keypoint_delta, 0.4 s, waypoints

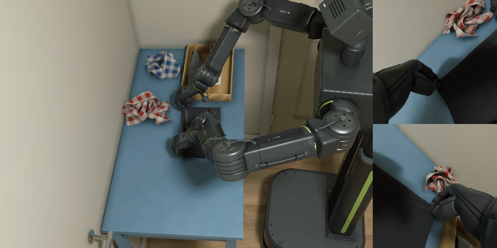R -110 1338 1100, 0 100 0, -100 0 8, 0, tips 14 39 101, 18 48 105, 3 45 103, -11 43 102, -23 45 92. L -117 1337 897, 0 100 0, 100 0 -9, 0, tips 13 -41 101, 17 -50 105, 4 -47 104, -11 -44 103, -23 -46 92. Base. Camera 2154, -6 79 60, 100 8 0

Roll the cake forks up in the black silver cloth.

R502496501500500499500500499t501512495i499490496m500498499r500500500l500500500 L501496500504500500495500501t501490495i500511496m500502499r500500500l500500500 B500500500
